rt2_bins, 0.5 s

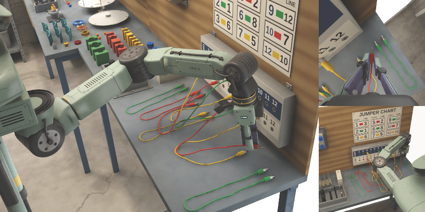R 754 -285 92, 10 -9 -99, -68 -73 0, 11. Base. Camera 177 -955 829, 34 75 -56, 88 -46 -9

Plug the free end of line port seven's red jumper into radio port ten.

0 133 148 181 128 129 168 255 128 128 128
